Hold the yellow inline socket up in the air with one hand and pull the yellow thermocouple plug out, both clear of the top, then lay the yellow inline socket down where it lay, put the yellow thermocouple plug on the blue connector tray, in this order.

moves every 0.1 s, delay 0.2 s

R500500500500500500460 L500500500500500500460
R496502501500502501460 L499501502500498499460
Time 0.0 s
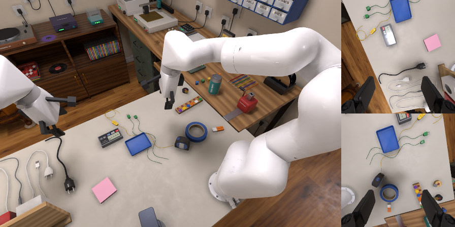C551 R498641383485599496477501597089e577559308 L404634347514599508525504403089e396559236

R488506501500504502460 L498503506500495498460
R476513502501508503500 L496506511499490497460
R463519504502512505460 L495508517499486495460
R455524505502515507460 L493509520499482494461
R453525505502517508463 L492509522499481494500
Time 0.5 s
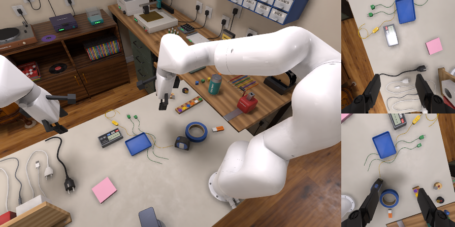C551 R491644384482598498485499599073e574558309 L403636351517598509535503406066e397558239

R452525506502517508500 L492510522499481493500
R451525505502517508500 L492511522499481493500
R451525506502517509500 L493510521499481493500
R451525506503517509500 L493510522499481494500
R451525506503517509500 L492511522499480494500
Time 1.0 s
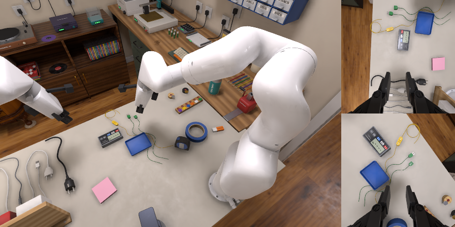C551 R467657387471595507515497599032e557557317 L399641362524596513564495423032e400557250

R451525506503517508500 L494510522500481494500
R452526506502517508500 L493510522500481493500
R455528505502516508500 L492510521499481493500
R461530507502515507500 L492510522499481494500
R469534505502512506500 L492510522499481494500
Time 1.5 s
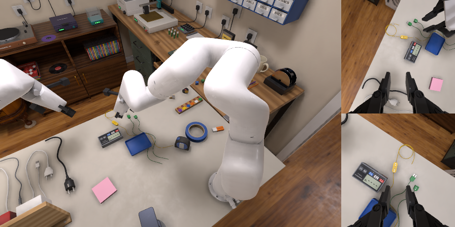C551 R443670391462590520544498590032e534562323 L396646373530593521585484449032e403557261

R479532505502508505500 L494508519500485495500
R489526504502505503500 L496506513500489496500
R494515504501503502500 L498503508500493498500
L499502503500497499500
hold
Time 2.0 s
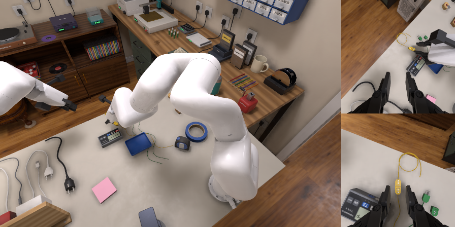C551 R431685393460587529558500582032e517573328 L393650382531591528593476474032e405559270

hold
L500500499
R500502500
R501507500
R502513501
R501515501
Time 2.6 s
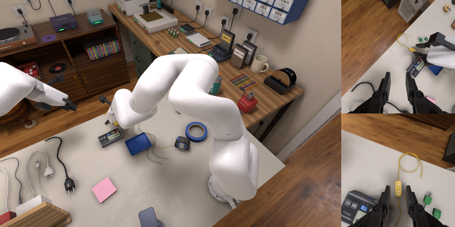C551 R430686393459587529558500581032e516574329 L392651383531591528594475475032e405560271

R500514502
R500510499
R500505501
hold
R500501500
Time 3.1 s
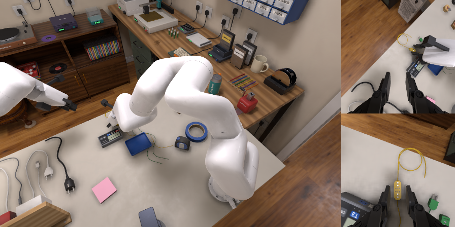C551 R431693394459587529558500581032e513577333 L392651383531591528594475475032e405560271

R500499500500500500468
hold
hold
hold
hold
hold
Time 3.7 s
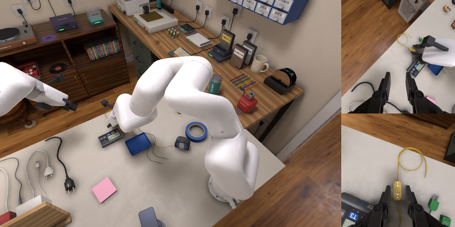C551 R431693394459587529558500581027e513577333 L392651383531591528594475475032e405560271

hold
hold
hold
hold
R500492500500499500500 L501501501498498500500
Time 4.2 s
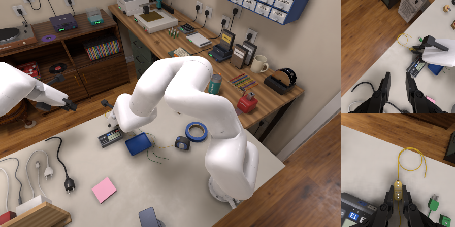C551 R431693394459587529558500581016e513577333 L392651383531591528594475475032e405560271

R500483499500497500500 L502502502496495499500
R500475499501492501500 L504504503493490497500
R501475497501486501500 L505505505491487496500
R501477497501482502500 L506507505490485496500
R499480495500481503500 L506507505490485497500
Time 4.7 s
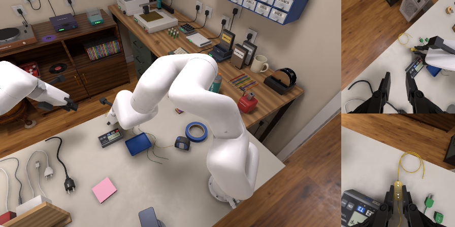C551 R431687393457586527554500584016e517574332 L393651383531591526595472484032e406560273

R500485495500481503500e526495520 L505506505489485497500
R499486496500481503500 L507507505489485496500
R499490496500485502500 L506507505489485496500
R500494498500490501500 L506507505489484496500
L506506506489484496500
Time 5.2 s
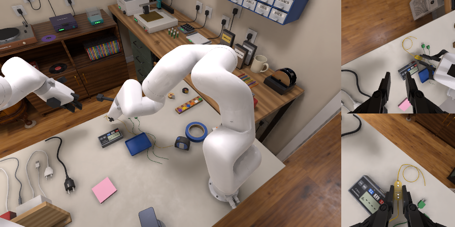C551 R431678391447584513524500597016e530570341 L396655386531594517593466515032e408563280

L505507505489485496500
R500500500 L506507505489485496500
L506506505490485496500e506510516
L507506505490485496500
L507507505489485496500
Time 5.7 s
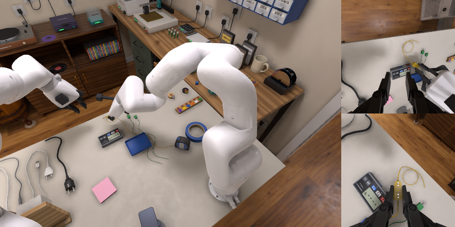C551 R431676391446583509516500599016e533570344 L399659389535594507582466547032e410567288

L507508505489484496500
L507508505489484496500
L509508504489485495500
L509508504489485496500
L510510504489485496500
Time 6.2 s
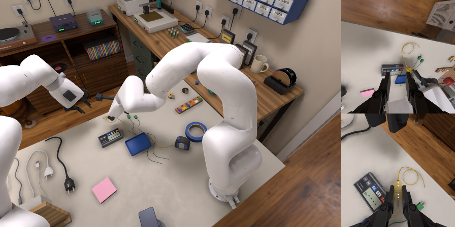C551 R431676390446584509516500599016e533570343 L403662391540592499562473574032e412573296

L512510504489485496500
L512512502489485496500
L515512502490485496500
L520515500490485496500
L521516499490485496500
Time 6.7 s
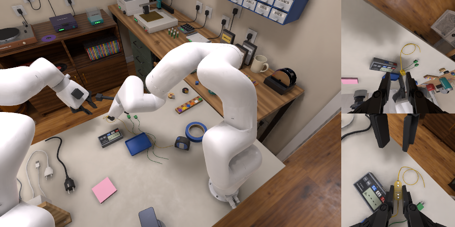C551 R431676390446584509516500599016e533570343 L408667393547588493538487592032e412578302

L519515498492489497500
L513511498495492498500
L507504499498496499500
hold
hold
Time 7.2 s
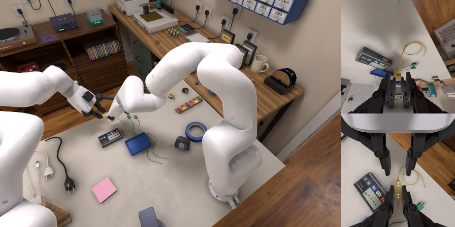C551 R431676390446584509516500599016e533570343 L418674393554584492516500599032e414581304

L500500500
hold
L501502500
L504506499
L508510498
L510511498
L508509499500501500500
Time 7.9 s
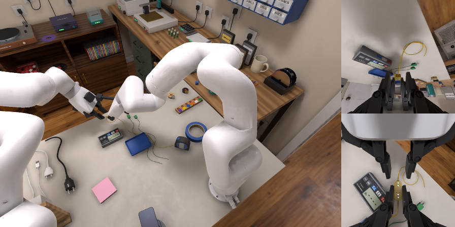C551 R431676390446584509516500599016e533570344 L419675392554584492515500599032e415581304

L504506500
L503503500
hold
hold
hold
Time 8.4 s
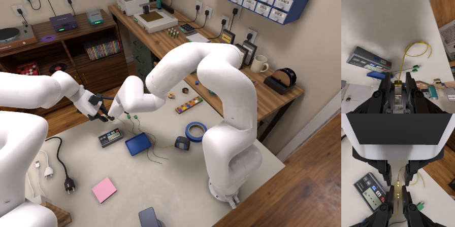C551 R431676390446584509516500599016e533570343 L422680392554583491516500599032e416582305

L499500500500500500468
hold
hold
hold
hold
hold
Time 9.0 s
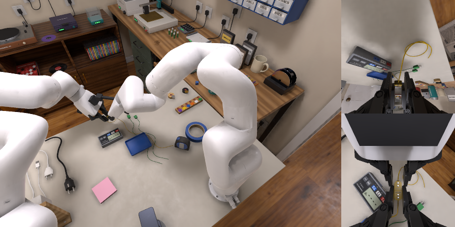C551 R431676390446584509516500599016e533570344 L422680392554583491516500599022e416582305

hold
hold
hold
hold
L498500500
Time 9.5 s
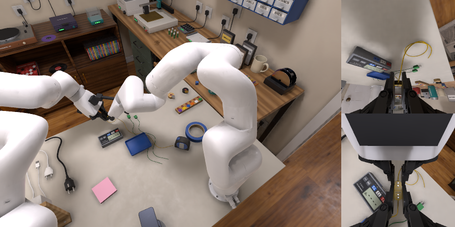C551 R431676390446584509516500599016e533570344 L422680392554583491516500599015e416582305

L496500501
L493500501
L490501501
L487501502
L484501503
L482501503
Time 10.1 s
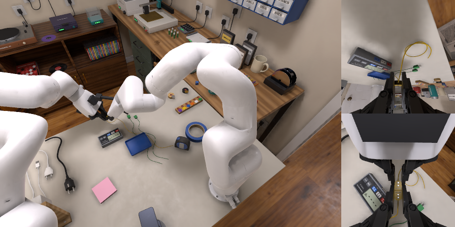C551 R430676390445583509515500599016e533570344 L421679392555583491517500599015e415582305

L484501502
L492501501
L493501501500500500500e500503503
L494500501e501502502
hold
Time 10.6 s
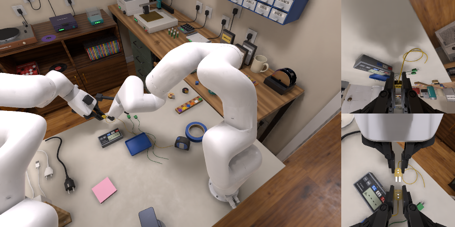C551 R431676390446584509516500599016e533570343 L415680393554583491516500599015e413584307

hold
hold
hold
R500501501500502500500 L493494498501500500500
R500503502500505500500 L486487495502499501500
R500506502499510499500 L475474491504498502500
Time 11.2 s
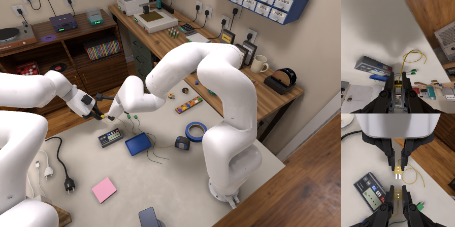C551 R431676391446583509516500599016e533570343 L413680393554583491516500599015e413584307

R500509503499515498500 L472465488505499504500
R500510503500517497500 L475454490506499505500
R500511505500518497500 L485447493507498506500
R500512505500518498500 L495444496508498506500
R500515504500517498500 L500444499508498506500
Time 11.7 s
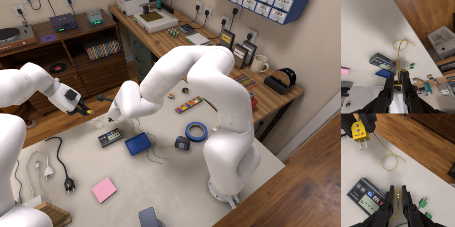C551 R431680392451585519537501593016e527570339 L402663389550587500513492599016e411574298

R500519502500513498500 L502443500508498506500
R500522502501509499500 L503443500508498506500
R501521501 L503443499508498506500
R500516500500502500500 L506445497508498506500
R500508501 L516450491507498505500
